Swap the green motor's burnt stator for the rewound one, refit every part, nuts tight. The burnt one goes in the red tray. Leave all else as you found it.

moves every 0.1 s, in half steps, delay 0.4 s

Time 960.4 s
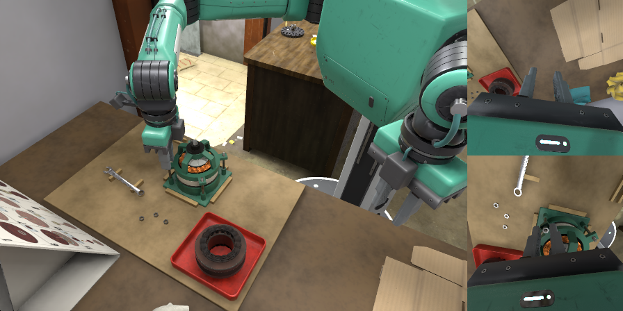C544 R466632383500600500490500599017e468574476 L561595324500600500547500412030e642566288

R501498502500532500497e501494496
R501498502500584500500
R501498502500608500500
R501498502500614500500e501496496
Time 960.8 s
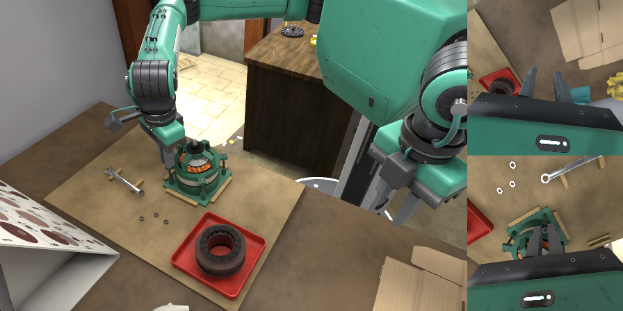C544 R466631383500600499431500573010e468574477 L561595324500600500547500412030e642566288

R502498501500616500500
R502498501500616500500
R502498501500614500500e501498496
R502500501500614500500
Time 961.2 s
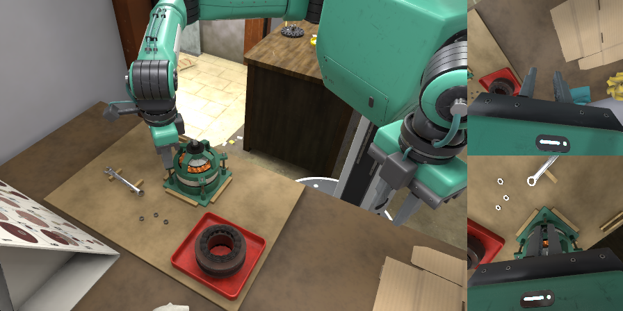C544 R466632383500600500487500599010e468573477 L561595324500600500547500412030e642567288

R502500501500614500500
R500500500500614500500e501502498
R499500502500612500500
R499500502500614500500e501494496
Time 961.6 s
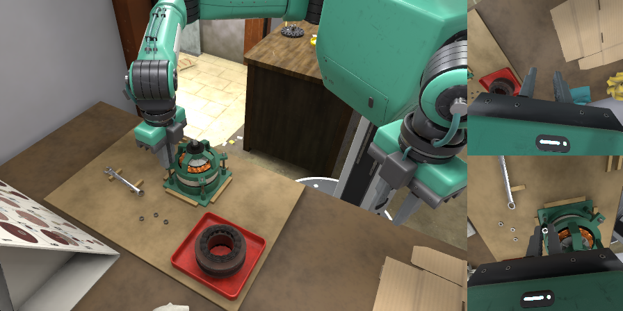C544 R466632383500600500567500574010e468573477 L561595324500600500547500412030e642567288

R499500502500616500500
R499500502499616502500
R499500502499614502500
R499500502500614500500e501496496
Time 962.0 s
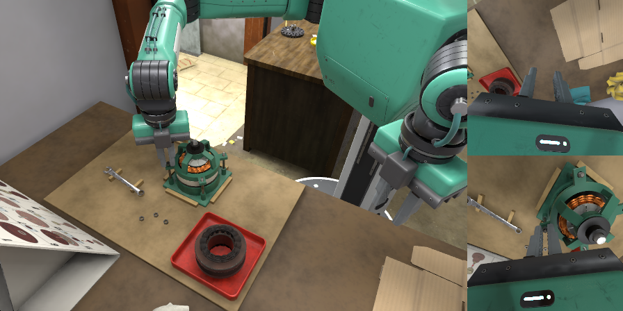C544 R466632383500600500600500496009e468572477 L561595324500600500547500412030e642566288

R499500502500612500500
R501498502500614500500
R502498501499614502500e501496496
R502500501499614502500
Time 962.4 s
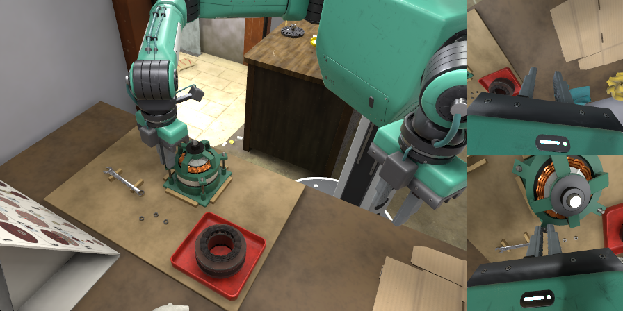C544 R466632383500600500569500427009e468572477 L561595324500600500547500412030e642567288

R500500500500614500500
R500500500500616500500e501498496
R500500500499612502500
R500498500499610502500e501496496
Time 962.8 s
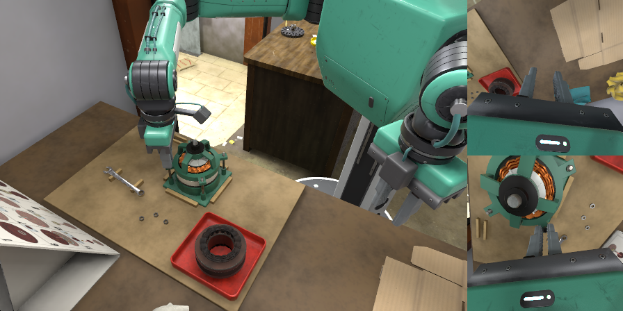C544 R466632383500600500478500402009e468571476 L561595324500600500547500412030e642567288

R500498500498576501500
R500498500498530501500
hold
hold
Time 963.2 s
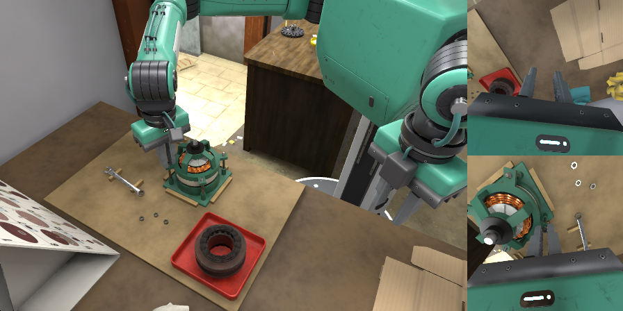C544 R466632383500600501411500454009e468570476 L561595324500600500547500412030e642566288

R501498502500492500508
R501498502500480500500
R501498502500444500500e501500498
R501498502498406499500
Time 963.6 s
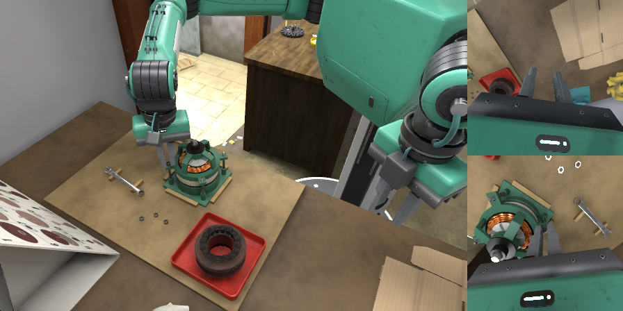C544 R466632383500600500403500476009e468570477 L561595324500600500547500412030e642566288

R501498502498390499500
R501500504500386500500e501504498
R501498502500388500500
R501496502500388500500
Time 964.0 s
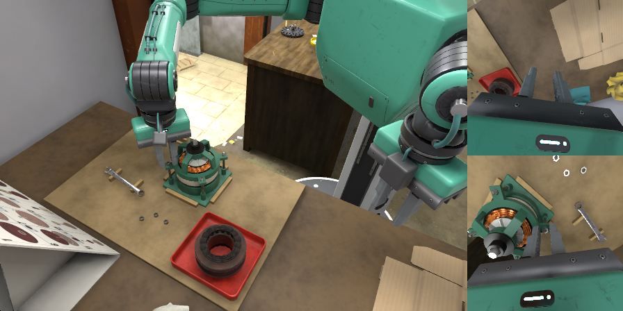C544 R466632383500600500415500448017e468570477 L561595324500600500547500412030e642566288

R501498502500388500500e500508500
R499498502498388499500
R499498502500388500500e501504498
R501500502500388500500
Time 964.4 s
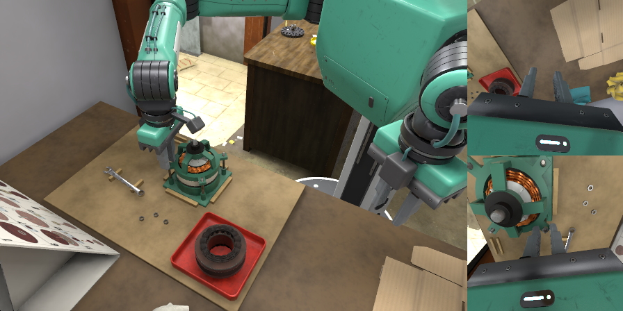C544 R466632383500600500484500401017e468571477 L561595324500600500547500412030e642567288

R501498502500388500500e501502498
R501498504500388500500
R499498502500386500500e501500496
R499500502500388500500
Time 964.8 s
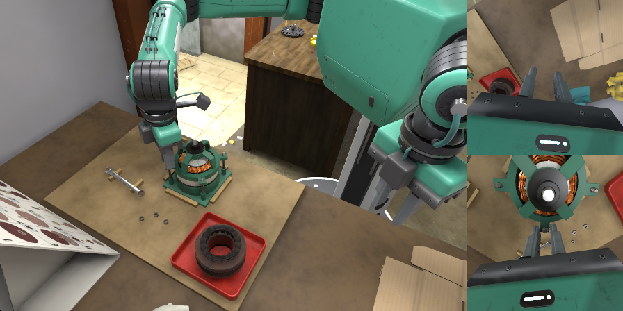C544 R466632383500600500565500424017e468572477 L561595324500600500547500412030e642566288

R501498502500388500500
R501498502500388500500e501504498
R501498502500388500500
R501498502500388500500e501498496
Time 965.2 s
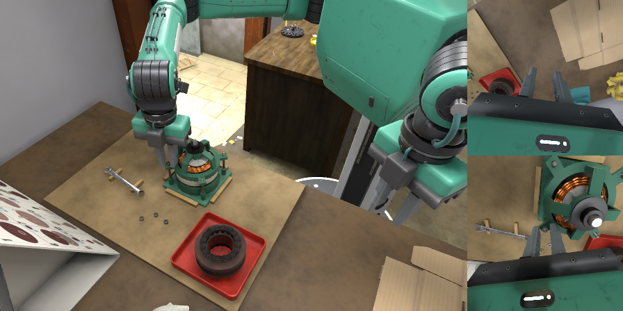C544 R466632383500600500600500499017e468573477 L561595324500600500547500412030e642567288

R501498502500388500500
R499496502500388500500
R501498502500386500500e501502498
R501500502500388500500
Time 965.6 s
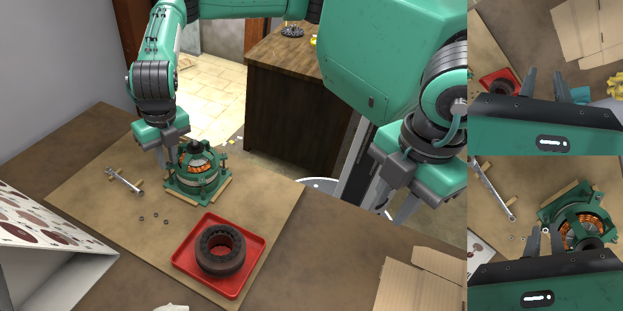C544 R466632383500600500566500575017e468573477 L561595324500600500547500412030e642567288

R501498502498386499500
R501498502498394499491e500504500
R499498502500434500500
R499498502500482500500
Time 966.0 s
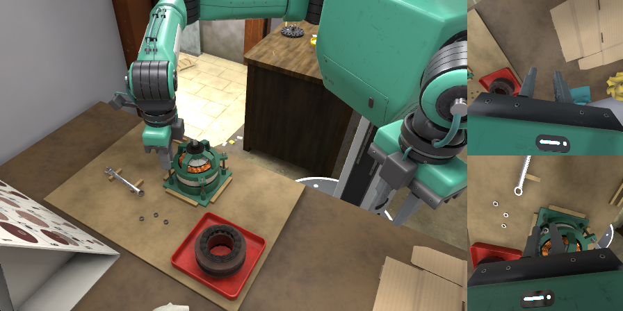C544 R466632383500600500497500600017e468573477 L561595324500600500547500412030e642567288

R501498502500542500500
R501498502500590500500
R501498502500610500500e501500498
R501498502499614502500
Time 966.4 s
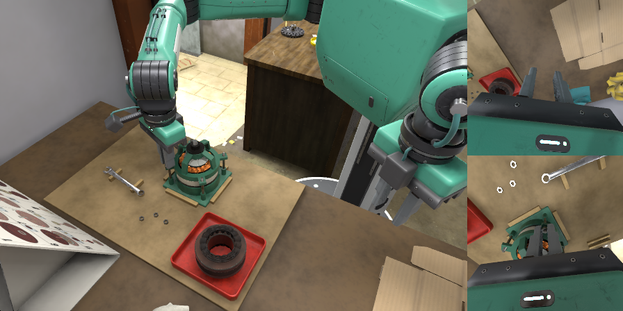C544 R466632383500600500432500573009e468574477 L561595324500600500547500412030e642566288

R501498502499614502500e501498498
R501498502500614500500
R501498502500614500500e501494496
R502498501500614500500
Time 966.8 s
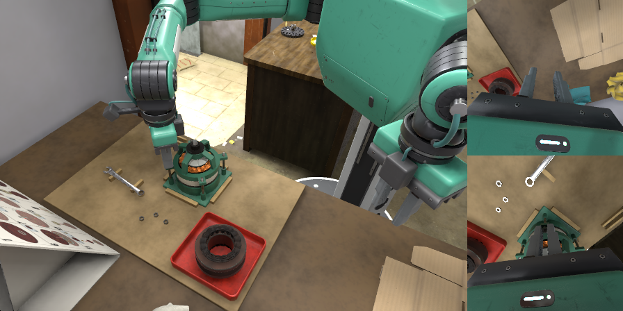C544 R466632383500600500491500600009e468574477 L561595324500600500547500412030e642566288

R502498501500614500500
R502498501500614500500e501498496
R501498502500614500500
R501498502500614500500
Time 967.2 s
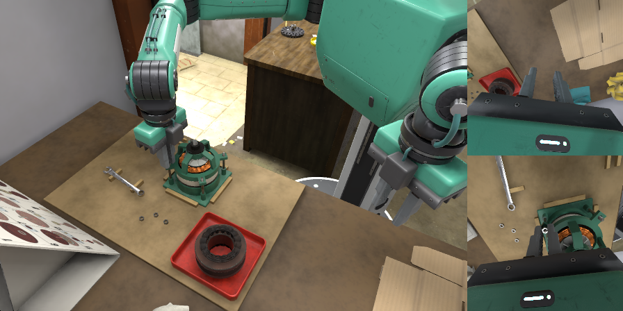C544 R466632383500600500563500578009e468573477 L561595324500600500547500412030e642566288

R501498502500612500500e501500498
R501498502499614502500
R501498502499614502500e501498498
R501498502500614500500
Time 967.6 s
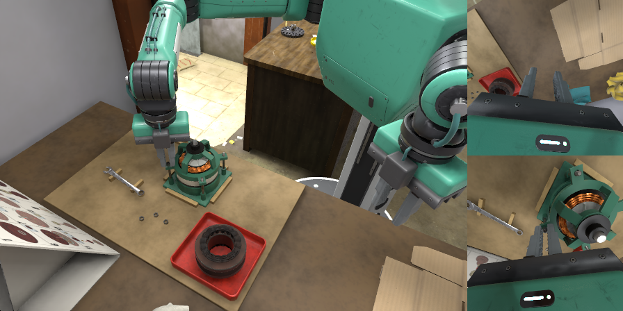C544 R466632383500600500600500502009e468572477 L561595324500600500547500412030e642566288

R501498502500614500500e501496496
R501498502500616500500
R501498502499614502500
R501498502499612502500e501498498
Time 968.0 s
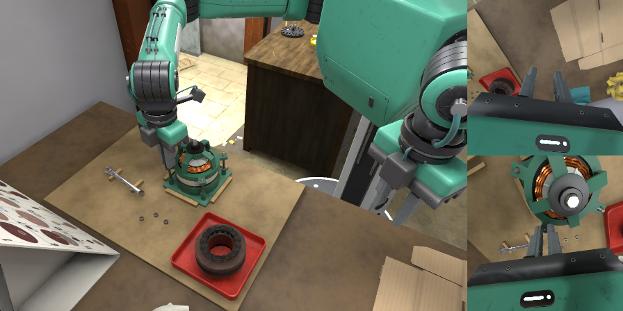C544 R466632383500600500566500425009e468572477 L561595324500600500547500412030e642566288

R501498502500614500500
R501498504500614500500e501492496
R501498504500612500500
R501498504499606502500
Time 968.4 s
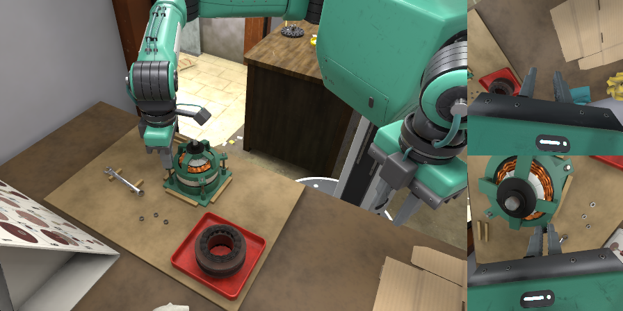C544 R466632383500600500474500403009e468571477 L561595324500600500547500412030e642566288

R501498504499566502500
R501498504500522500500
hold
hold
